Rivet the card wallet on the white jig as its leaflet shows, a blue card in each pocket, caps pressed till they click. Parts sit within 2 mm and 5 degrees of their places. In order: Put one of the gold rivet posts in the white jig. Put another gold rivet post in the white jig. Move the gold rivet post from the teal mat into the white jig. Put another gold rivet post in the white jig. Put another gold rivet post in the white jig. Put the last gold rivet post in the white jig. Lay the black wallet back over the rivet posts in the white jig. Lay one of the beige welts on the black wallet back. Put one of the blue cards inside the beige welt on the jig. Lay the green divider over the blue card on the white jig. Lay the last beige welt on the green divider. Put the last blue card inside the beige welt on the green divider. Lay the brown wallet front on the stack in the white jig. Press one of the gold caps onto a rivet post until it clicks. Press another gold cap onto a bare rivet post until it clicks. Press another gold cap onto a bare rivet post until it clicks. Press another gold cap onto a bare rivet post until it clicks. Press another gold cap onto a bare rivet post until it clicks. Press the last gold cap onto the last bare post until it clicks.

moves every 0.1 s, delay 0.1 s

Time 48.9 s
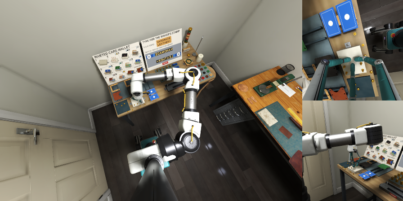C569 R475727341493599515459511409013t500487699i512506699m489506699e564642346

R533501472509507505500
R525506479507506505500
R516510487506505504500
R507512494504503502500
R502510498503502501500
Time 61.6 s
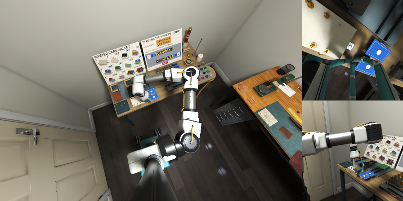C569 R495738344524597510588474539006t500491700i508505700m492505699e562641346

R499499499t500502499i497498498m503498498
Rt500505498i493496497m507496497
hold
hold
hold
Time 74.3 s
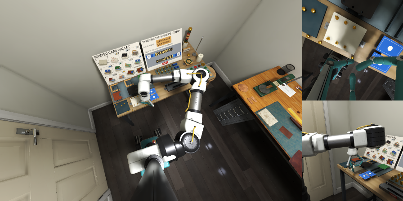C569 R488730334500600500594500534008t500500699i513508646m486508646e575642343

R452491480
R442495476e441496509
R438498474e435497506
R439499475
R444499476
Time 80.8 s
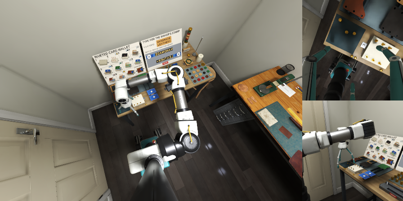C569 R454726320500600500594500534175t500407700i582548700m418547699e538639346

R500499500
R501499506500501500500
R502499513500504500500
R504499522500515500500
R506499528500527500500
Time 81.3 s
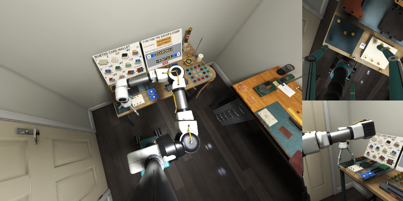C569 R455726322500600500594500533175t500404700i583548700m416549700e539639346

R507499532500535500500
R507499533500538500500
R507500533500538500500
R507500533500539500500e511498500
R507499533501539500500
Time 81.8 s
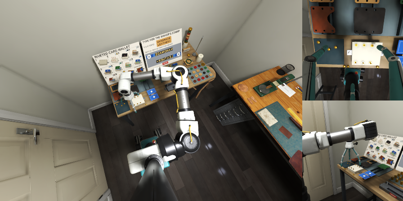C569 R458726336500600499599500484175t500404700i583548700m416549700e545640347

R507498533501539500500
R507499533501538500500
R507499534500538499500
R506499534500539499500
R506499534500539500500
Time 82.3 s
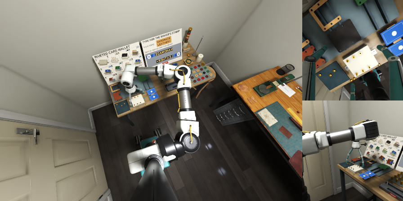C569 R461726351500600500573500432175t500404700i583548700m416549700e549639347

R507499533501539500500
R507499533501539500500
R507499533501539500500
R506500532500537500500
R506505527500531500500
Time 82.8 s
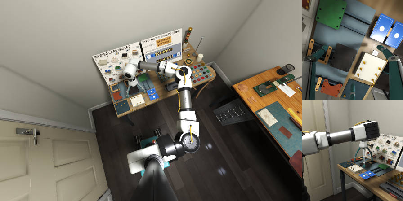C569 R464726366500600500521500402175t500404700i583548700m416549700e550640347

R504510521501524500500
R502512512501514500500
R500510505e496504501
R500506500
hold
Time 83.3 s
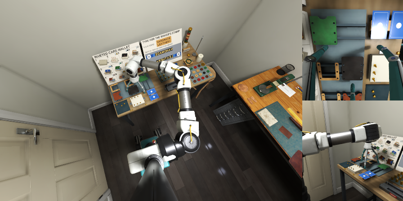C569 R466730375500600499488499401175t500404700i583548700m416549700e550642347

R500500498
hold
hold
Rt500501499i497498500m495503498
Rt500515504i482490506
Rt500521506i481489506m496502498
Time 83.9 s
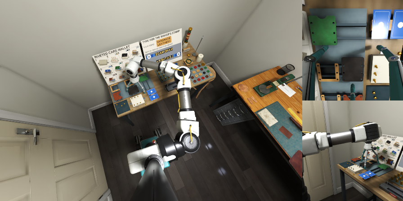C569 R466731375500600500488500401175t500405699i581547700m414550699e550642347

Rt500521505i481489505
Rt500520503i484490503
Rt500515501i487492501
Rt500514500i489494500
Rt500511499i492496499
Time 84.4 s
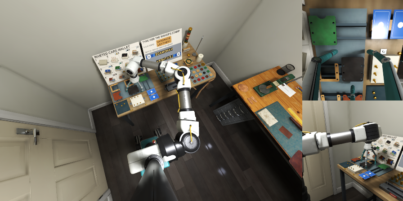C569 R466731375500600500488500401137t500438706i553530707m412551698e550642347

Rt500510499i493496499
Rt500510499i493496499
Rt500509498i493496498
Rt500508498i494497498
Rt500507498i494497498
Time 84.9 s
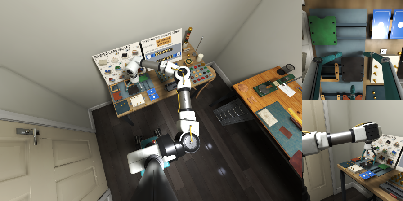C569 R466731375500600500488500401119t500453704i542524705m412551698e550642347

Rt500508498i496498498
Rt500508497i494496497
Rt500506497i494496497
Ri494496497
hold
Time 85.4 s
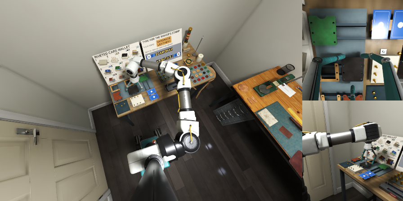C569 R466731375500600500488500401102t500466700i532518701m412551698e550642347

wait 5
R499504499
R499509498
R499512498
R499510499
hold
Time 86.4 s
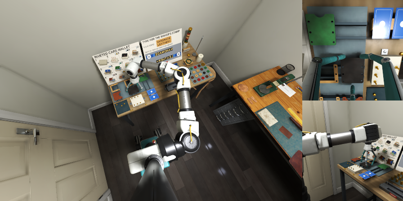C569 R466733375500600500488500401100t500466699i529517699m412551698e549643347

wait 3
Rm501499500
hold
Rm502499500
Rm502499501
Rm503499501
Rm503498501
Rm502499500
Rm502498500
Rt500501500m504497501
Rt500501501i499501501
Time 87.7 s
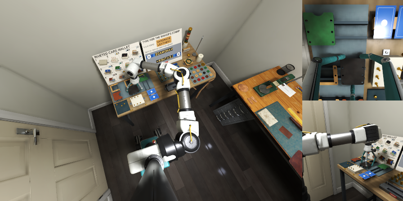C569 R466735375500600500488500401098t500466699i529516699m415549698e549644347

Ri498501501m505497502
Ri497502501
Rt500502500i497501500
R500498499t500501499i498501499
R500492499t500499499i499502499
R500484497i501502499
R503476488
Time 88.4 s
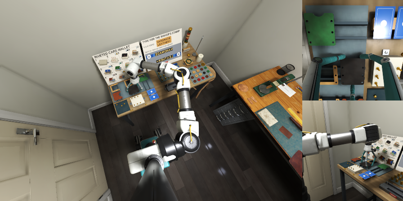C569 R466734375500600500488500401098t500466699i529517700m416548698e549644347

R508473477
R515479462
R520489451
R520496448
R519499451e523493496
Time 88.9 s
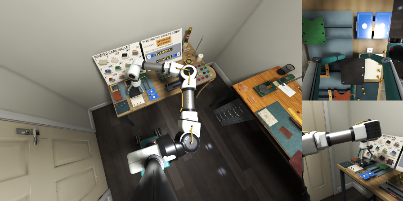C569 R472726362499600501488501401099t500465699i530518699m416548698e557638346

R515502460499500499500
R511506469
R506510481
R502510491
hold
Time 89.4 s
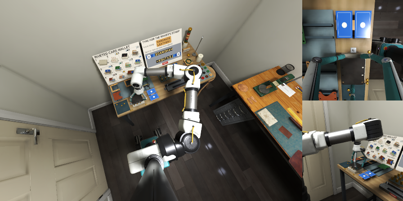C569 R477728348500600500488500401099t500465699i530518699m416548698e563637345

R500502498
hold
hold
R500502499
R500504499
R500505499
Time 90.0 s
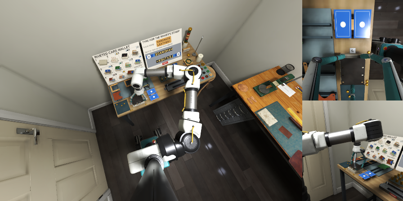C569 R477730347500600500488500401099t500465699i530518699m416548698e564638345

R499505499
R499503499
hold
hold
hold
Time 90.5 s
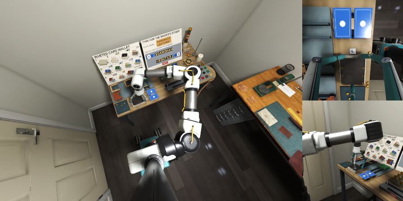C569 R477732348500600500488500401099t500465699i530518699m416548698e563639345

Rt500496500i504502500m495503498
Rt500495501i505502501
Rt500495501
Rt500499500i501500500
Rt500501499i498499499
Ri497499499m500500501
Rt500501500i498500500
Rm501500501
Ri501500500
hold
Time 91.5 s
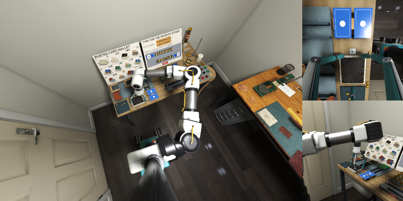C569 R477732348500600500488500401106t500462699i532519699m411551697e563639345

hold
R500497499
R500495500
R499490501
R497487505
R490488516
R482492528
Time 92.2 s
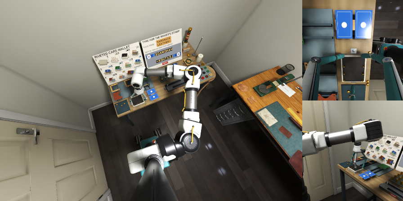C569 R477729349500600500488500401106t500462700i533519699m412551697e564638345

R475496541
R470498548
R469499551
R468499552
R469499552
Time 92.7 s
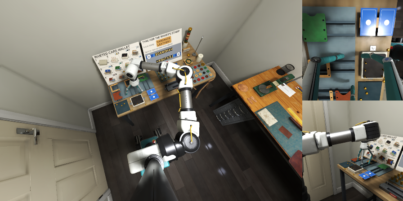C569 R466728368501600499488499401106t500462700i533519699m412551697e552640347

R470499549
R473499544
R476499539
R481501531
R485502524
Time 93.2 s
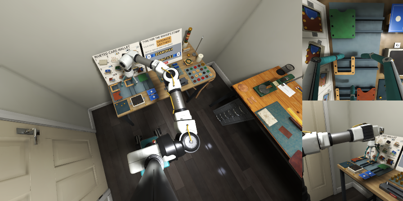C569 R454728389500600499488499401106t500462700i533519699m412551697e533645346

R490505515
R495506507
R498505502
hold
hold
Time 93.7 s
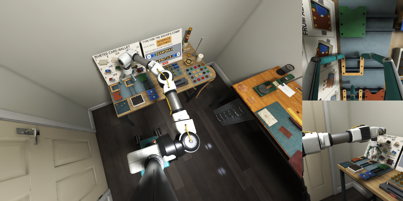C569 R451731395500600499488499401106t500462700i533519699m412551697e524648344

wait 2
Rt500498500i502501500m506497501
hold
Rm506496501
Rm506496501
Rm507496501
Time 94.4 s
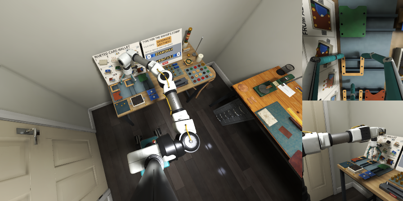C569 R451731395500600500488500401104t500460700i535520699m418548698e524649344

Rm507496501
Rm507496501
Rm506496500
Rm506497500
hold
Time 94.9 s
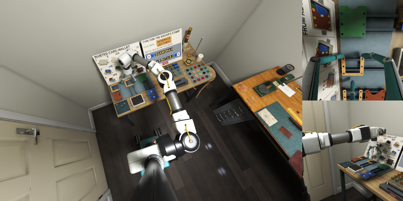C569 R451731395500600500488500401095t500460700i535520699m429541700e524649344

Rm501499500
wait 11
R500503498
R500508498
R500511498
R500510498
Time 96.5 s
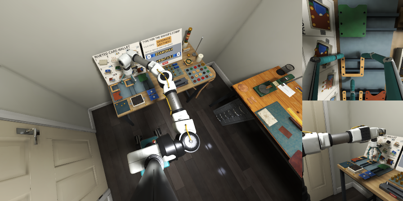C569 R451733395500600500488500401093t500460700i535520699m432539700e524649344

hold
hold
hold
R499499499m504498501
hold
Rm504498501
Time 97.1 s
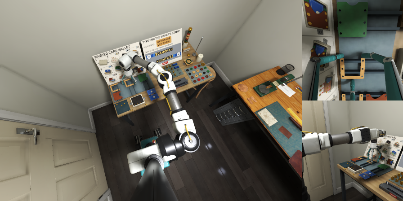C569 R451735395500600500488500401092t500460700i535520699m434538700e524651344

Rm503499500
Rm502499500
Rm502499500
Rm502499500
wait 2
Rm502499500
Rm502498500
hold
Rm502498500
Rm503498500
Ri498501501
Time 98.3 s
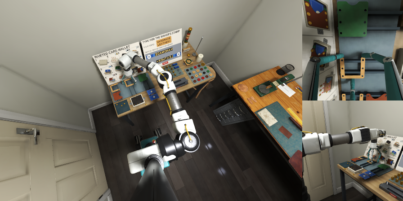C569 R451735395500600500488500401088t500460700i535520699m439535700e524651344

R500494498m503498500
R500487498m503498500
R503478491
R508474480t500500499i499501499m504498500
R515478465i500502499e535479506
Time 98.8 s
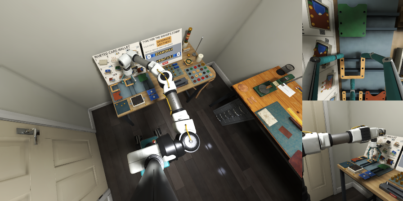C569 R451733394500600500488500401088t500460700i535520700m439535700e525649344

R520486451
R524495442
R525498438
R525499437
R524499438
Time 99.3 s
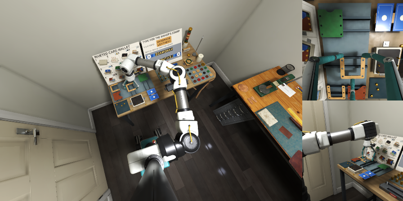C569 R459726374500600501488501401088t500459699i536521699m440535700e544640346

R522499443
R520499449e523494498
R516501458e518495498
R513504466
R508508477
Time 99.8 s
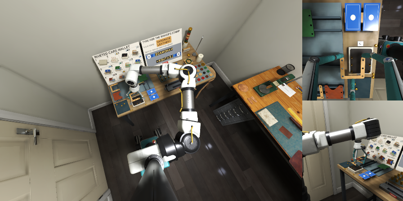C569 R469726350500600501488501401088t500459699i536521699m440535700e556636346

R504510487
R501508495
R500504498
hold
hold
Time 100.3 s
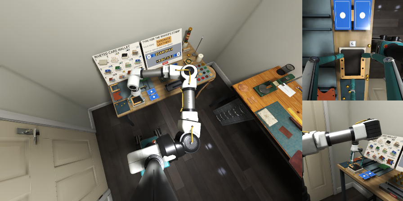C569 R471730344500600500488500401088t500459699i536521699m440535700e558637346

R499500499
R499502499
R499504499
R499504499500501500500
hold
hold
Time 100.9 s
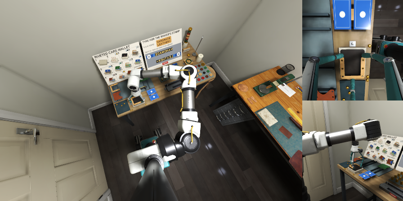C569 R471731345500600500488500401088t500459699i536521699m440535700e557638346

hold
R500499499t500496501i503502500m497502500
Rt500495500m496502499
Rt500495500i503502500m496502499
Rt500498500i501500500m497502500
Rt500500501m499501500
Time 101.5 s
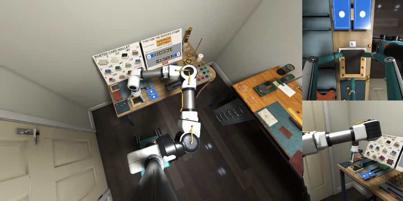C569 R471731345500600500487500401095t500455699i538522699m437536699e558638346

hold
Rt500501500m499501500
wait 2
R500497499m498501500
R500495499
R503491500
R509488501
R522490504
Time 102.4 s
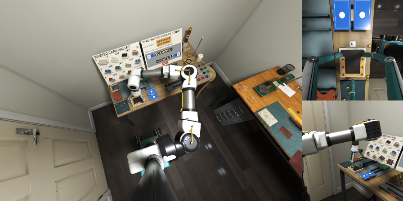C569 R472730345500600500487500401099t500455699i539522699m433539699e558638346

R536494507
R549498511
R556499513
R559499513e558500482
R558498512
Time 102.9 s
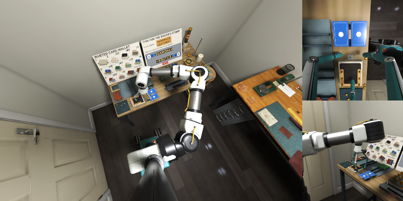C569 R488728349500600500487500401099t500455699i539522699m433539699e575637342

R553498511
R547499510500499499500
R538500508
R530501506
R519503503
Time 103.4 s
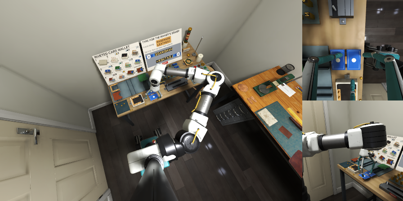C569 R508728354499600500488500401099t500455699i539522699m433539699e595639334

R510505502
R504504500
hold
hold
hold
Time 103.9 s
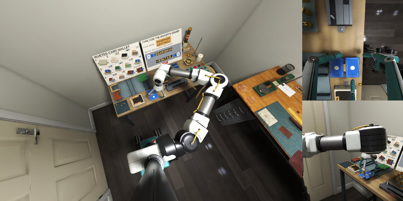C569 R515730355500600500488500401099t500455699i539522699m433539699e599640332

R499499499t500514500i488493500m494503500
hold
Rt500513500i488493500m495503500
Rt500509500i491495500
hold
